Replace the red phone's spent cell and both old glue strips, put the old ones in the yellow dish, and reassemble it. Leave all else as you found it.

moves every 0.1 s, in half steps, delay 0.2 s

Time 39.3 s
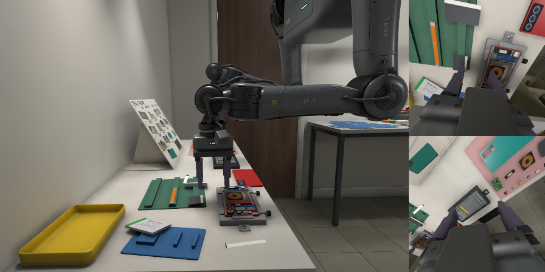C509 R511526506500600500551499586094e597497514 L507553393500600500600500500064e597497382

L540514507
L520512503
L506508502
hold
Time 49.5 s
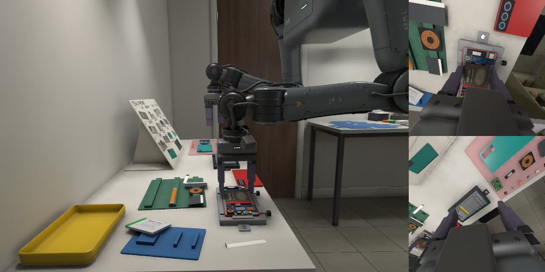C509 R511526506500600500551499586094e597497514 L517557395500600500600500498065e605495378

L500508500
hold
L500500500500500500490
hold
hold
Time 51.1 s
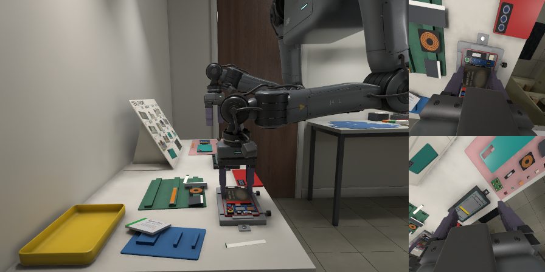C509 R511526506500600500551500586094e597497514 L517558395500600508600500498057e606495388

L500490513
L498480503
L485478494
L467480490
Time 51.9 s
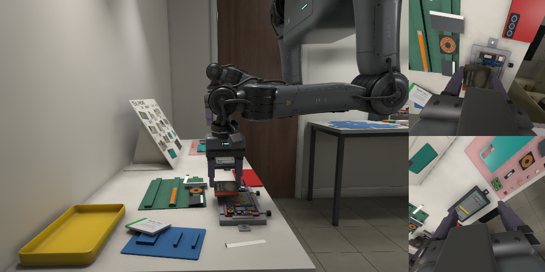C509 R511526506500600501551499586094e597497514 L505552394500600508600500498057e595497390

L396498469
L397498470497500500500
L397500470494498501500
L397500470
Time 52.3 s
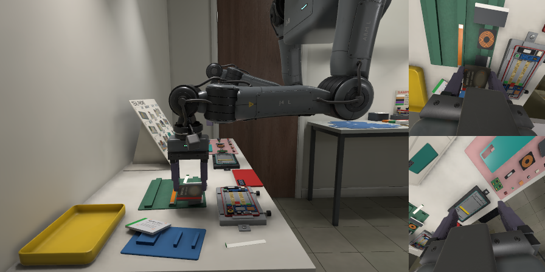C509 R511526506500600501551499586094e597497514 L482552388500600506600500498057e572498387

L397498470496500502500
L397498470
L397498470496500502500
L397500470496500502500
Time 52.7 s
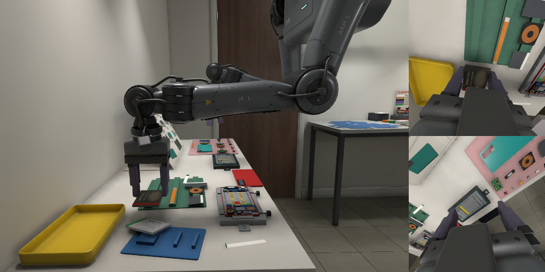C509 R511526506500600501551499586094e597497514 L459552381499600503600501498057e549492381

L409502474496500502500
L426504479
L450506487
L472508491499500502500
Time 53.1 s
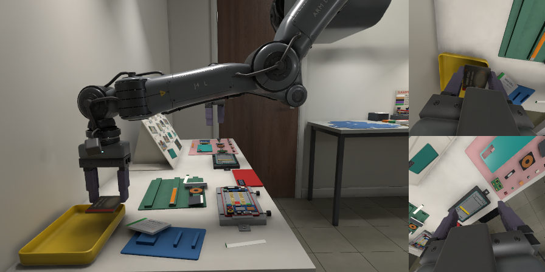C509 R511526506500600501551500586094e597497514 L439553376499600500600501498057e528479376

L490506497
hold
hold
hold
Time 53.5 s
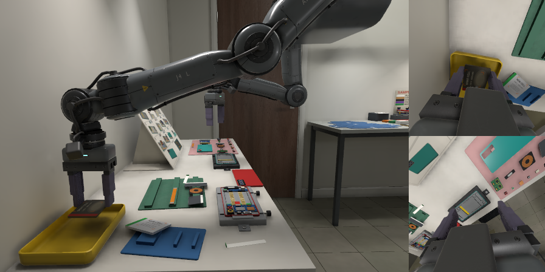C509 R511526506500600501551499586094e597497514 L435554374498600500600502498057e523475376

hold
L500508500
L498516499
L494526498500500503500
L493534500
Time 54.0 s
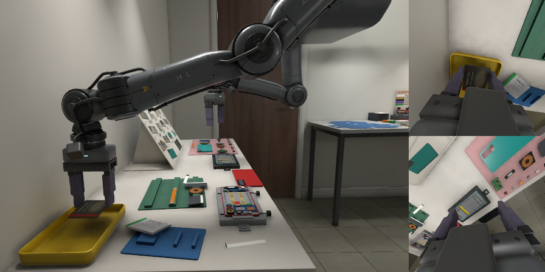C509 R511526506500600500551499586094e597497514 L435555374498600500600502498057e522474376

L497530500499500502500
L498516499499500502509
L500508500
hold
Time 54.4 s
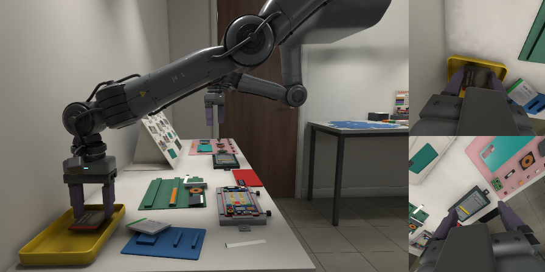C509 R511526506500600500551500586094e597497514 L434561374497600500600503498057e519470376

hold
hold
hold
L500492500
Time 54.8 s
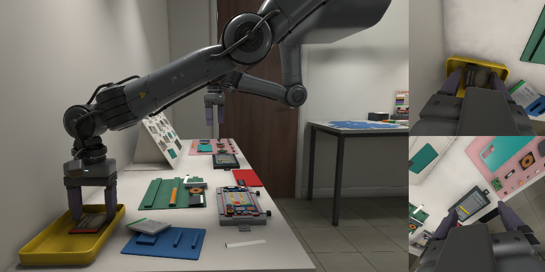C509 R511526506500600500551499586094e597497514 L434562374497600500600503498066e519470376

L500480500
L500470500
L504466501500498500460
L516470505500490500460
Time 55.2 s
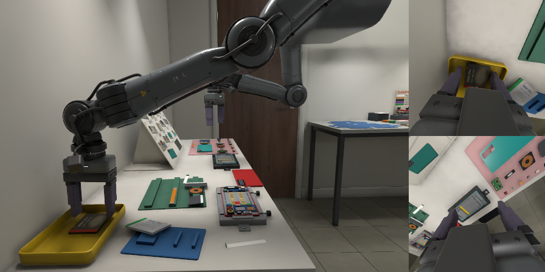C509 R511526506500600500551499586094e597497514 L434558374496600500600504498066e521473376

L534480511501482498460
L554488518501472498500
L572492521501462498500
L586498525501454498460
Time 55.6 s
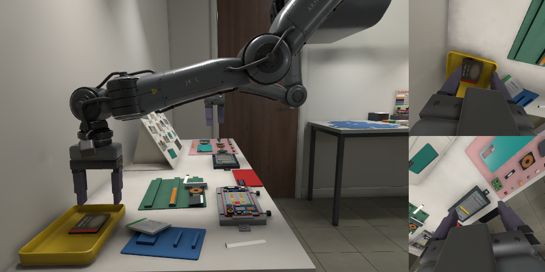C509 R511526506500600500551500586094e597497514 L441552377497600500599503512059e532482377

L594502528501450498465
L597502531501448498500
L597502531501446498500
L599502532501446498500
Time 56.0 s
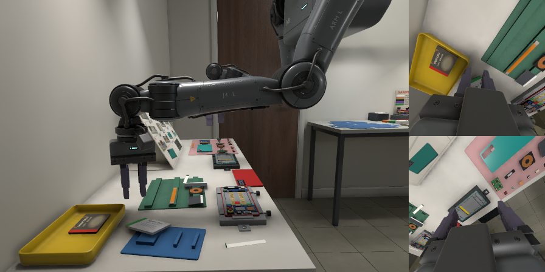C509 R511526506500600500551499586094e597497514 L461552382497600499588503547026e553493381

L597502531501448498500
L597502531502448497500
L596500529501448498500
L596500529501448498500e574502468
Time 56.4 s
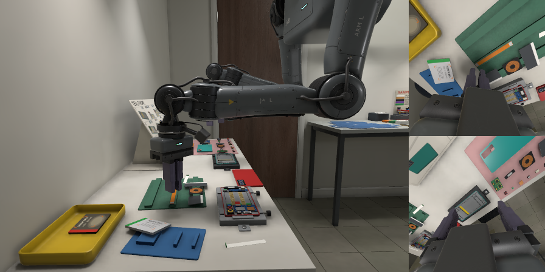C509 R511526506500600500551499586094e597497514 L483552389498600500562501579010e574498381

L596502529501448498500e569498465
L591504529500450497500
L586504525500452497500
L572508521501462498500
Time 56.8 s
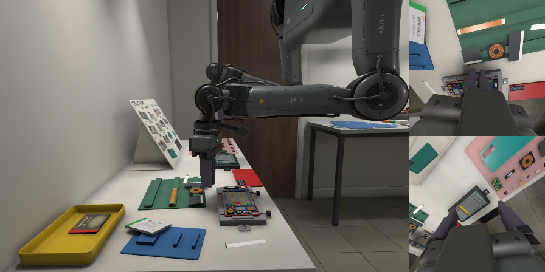C509 R511526506500600500551500586094e597497514 L504552396499600500526501596010e590498373

L555512517501470498500
L532516511501482498500
L514516505500492500500
L506510502
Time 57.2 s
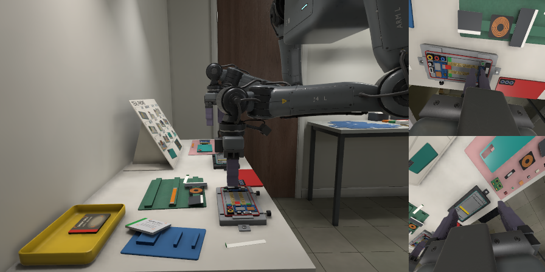C509 R511526506500600500551499586094e597497514 L516555400500600500503500600010e598496369

hold
hold
hold
hold
hold
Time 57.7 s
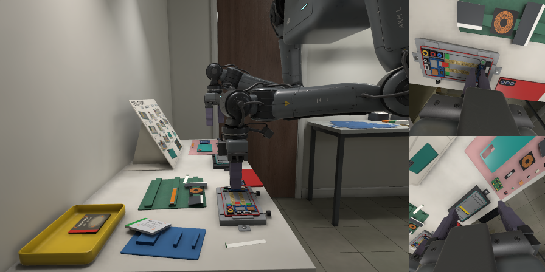C509 R511526506500600500551499586094e597497514 L517556400500600500502500600010e599496370

L500506500
L500514500
L500516500
L499514502
L500508500
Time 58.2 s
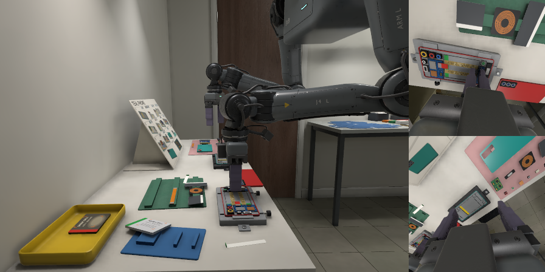C509 R511526506500600500551499586094e597497514 L517558400500600500502500600010e600496372

hold
L500502500500498500490
hold
hold
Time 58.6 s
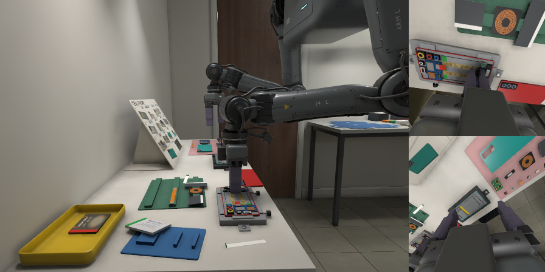C509 R511526506500600500551499586094e597497514 L517559400500600500501500600010e600496373

hold
L500502500
hold
hold
hold
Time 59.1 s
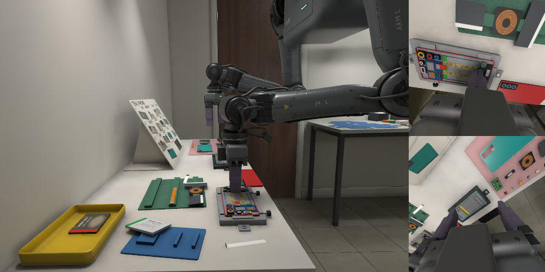C509 R511526506500600500551499586094e597497514 L517559400500600500501500600000e600496373

hold
Le510498503
hold
L500500500e510498503
L500494497e510498500
L501486496e505498496
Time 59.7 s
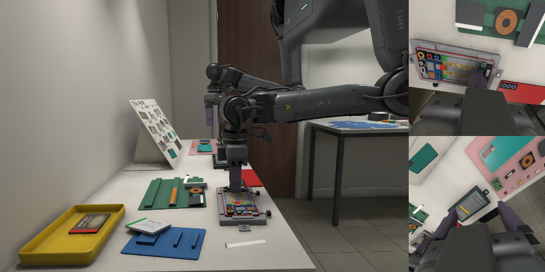C509 R511526506500600500551499586094e597497514 L517559400500600500501500600000e602496373

L500476487e503498492
L500468480e504498491
L500464477e504498491
L500462477e503496490
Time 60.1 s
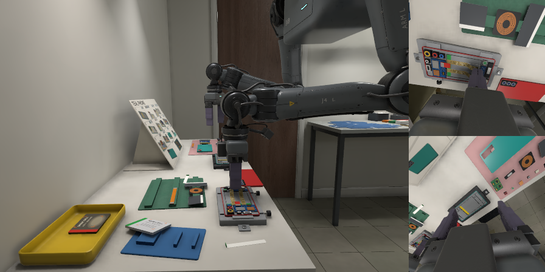C509 R511526506500600500551500586094e597497514 L517554397500600500501500600000e603495372

L500458477e501498488
L500454477e500498490
L499462484
L499476494
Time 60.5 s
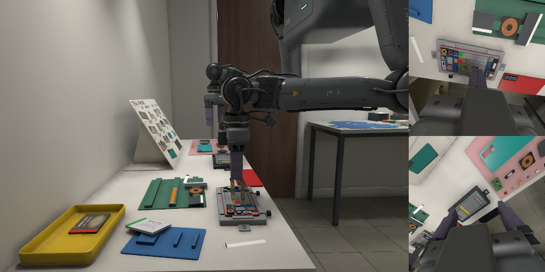C509 R511526506500600500551500586094e597497514 L517545392500600500501500600000e604495370

L498488499
hold
hold
hold
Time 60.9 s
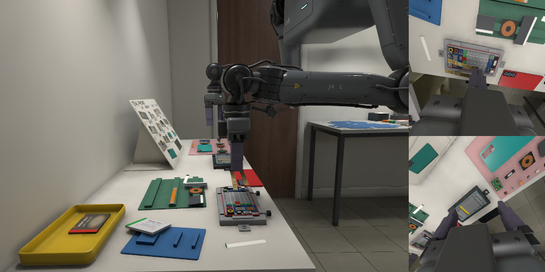C509 R511526506500600500551500586094e597497514 L517542391500600500501500600000e604495369

hold
hold
hold
hold
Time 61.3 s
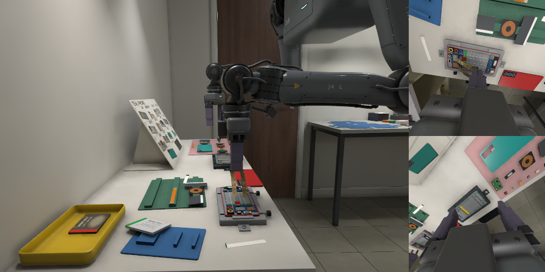C509 R511526506500600500551499586094e597497514 L517542391500600500501500600000e604495369

hold
L491500496
L479502492
L460502487
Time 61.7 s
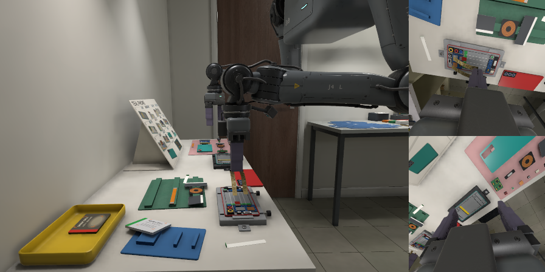C509 R511526506500600500551499586094e597497514 L516542391500600500501500600000e603495369

L445504483
L436504479e448512529
L436504479e447510527
L437504480e446506519
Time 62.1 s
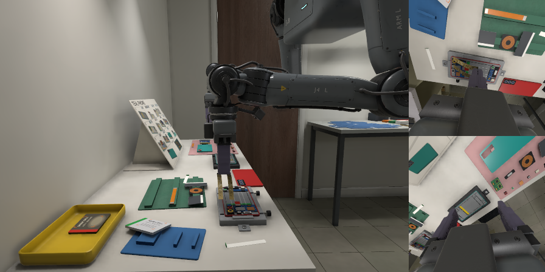C509 R511526506500600501551499586094e597497514 L505543387500600500501500600000e594497374

L436504479499500502500
L436504479
L436504479
L437504480
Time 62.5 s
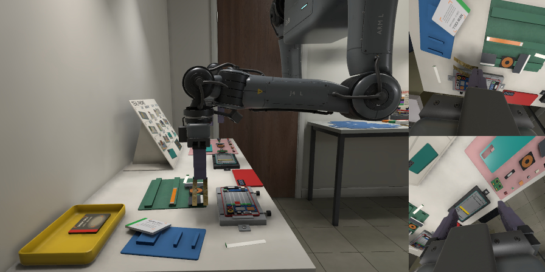C509 R511526506500600501551499586094e597497514 L491544383500600500501500600000e580498378

L437504477500500503500
L436504479
L436504479
L436502479499502502500
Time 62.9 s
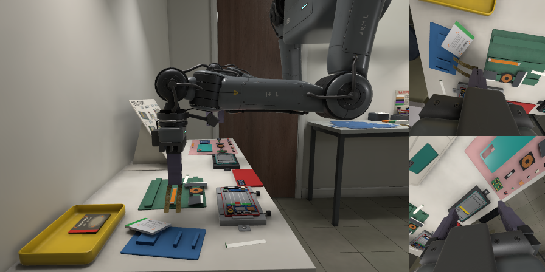C509 R511526506500600501551499586094e597497514 L477545378499600500501500600000e567497379

L437504477
L437504477499500502500
L436504479
L437504480
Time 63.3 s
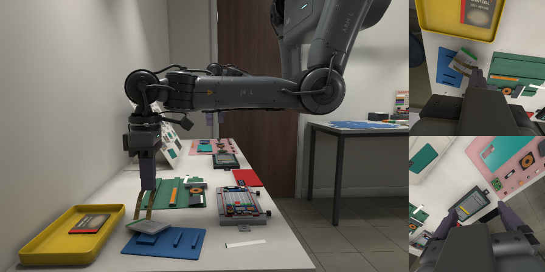C509 R511526506500600501551499586094e597497514 L462546373498600500502500600000e553493379

L437504480
L437504477500500503500
L436502479
L437502480
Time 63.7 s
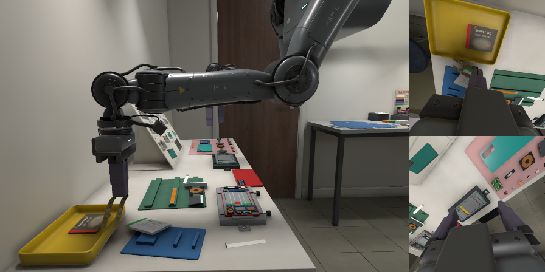C509 R511526506500600501551499586094e597497514 L448547369498600500502500600000e539487378

L442502481
L455502484
L473502490499500502500
L488502496
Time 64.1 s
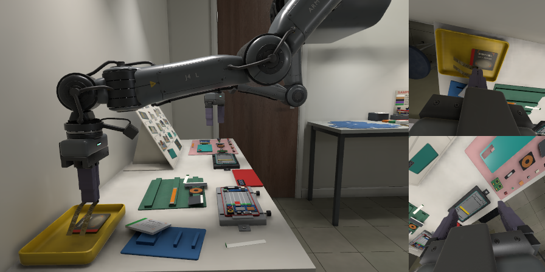C509 R511526506500600501551500586094e597497514 L435547365497600500502500600000e525477376

hold
hold
hold
hold
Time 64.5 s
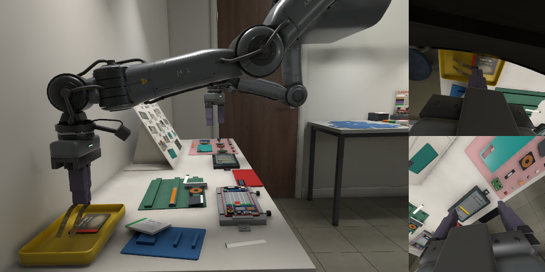C509 R511526506500600500551499586094e597497514 L434548364497600499502501600000e524475376

L500510500
L500522500
L500530500
L500536500
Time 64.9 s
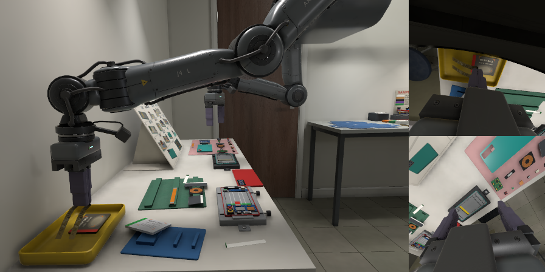C509 R511526506500600500551499586094e597497514 L434550364497600499502501600000e523475376

L500536500
L500532500
L500526500
L498520499500500500512
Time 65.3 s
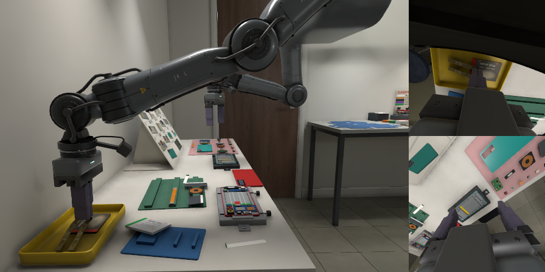C509 R511526506500600500551499586094e597497514 L434558364497600499502501600000e520471375

hold
L500502500
hold
hold
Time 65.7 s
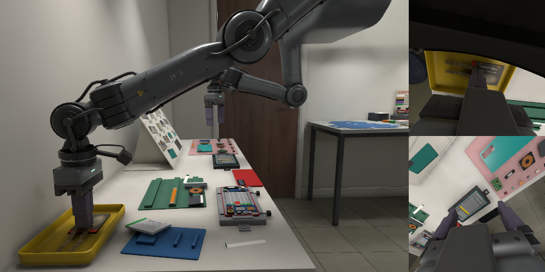C509 R511526506500600500551499586094e597497514 L434560364497600499502501600005e518469375

hold
hold
hold
hold
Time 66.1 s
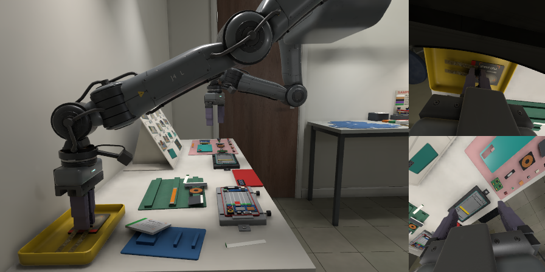C509 R511526506500600500551499586094e597497514 L434560364497600499502501600012e518469375

hold
L500490500
L501478498500498500497
L510472497500492500500
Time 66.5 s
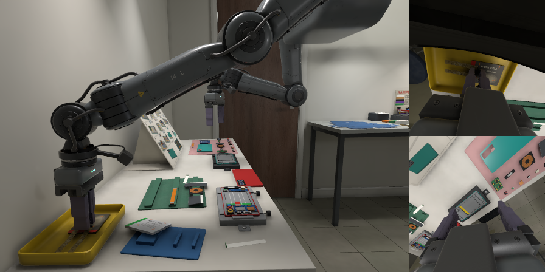C509 R511526506500600500551499586094e597497514 L434559364497600499502501600012e519470375

L525470494500482500500
L547478488501468498500
L568486483503456500500
L584494478503444500500
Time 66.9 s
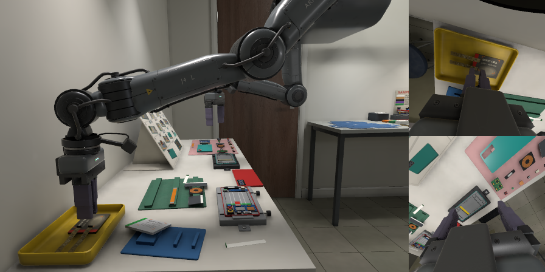C509 R511526506500600500551499586094e597497514 L439553363497600499488500599008e528479376

L596500475501434498500
L602502474501428498500
L603502473502426497500
L606502472502426497500
